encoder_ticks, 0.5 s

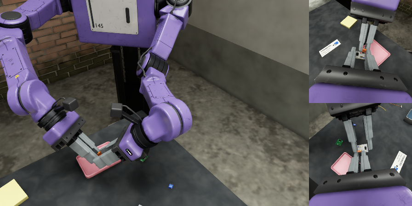R joints 88 6 80 49 116 54 -83, 649 110 86, 14 71 -69, 98 0 20, 9. L joints 55 -13 -148 62 -36 141 -154, 656 140 96, 13 -77 -63, -98 0 -21, 29. Torso joints 702. Camera 1002 345 577, -76 -16 -63, -20 98 -1
3046,2111,2960,2610,3373,2661,1107,9,2673,1897,366,2757,1641,3654,297,29,702

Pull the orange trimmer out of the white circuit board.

3066,2166,2956,2682,3367,2653,1135,0,2674,1905,367,2756,1639,3667,290,20,702
